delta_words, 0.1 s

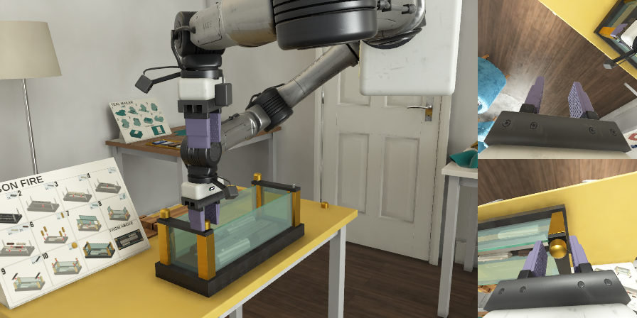R -91 387 1004, 0 100 1, -61 1 -79, 40. L -63 141 764, 0 100 0, 28 0 96, 44. Base. Camera 1369, -1 23 97, 100 3 0

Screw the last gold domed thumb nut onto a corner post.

R right 1 up 13 away 3 L down 10 B500500500
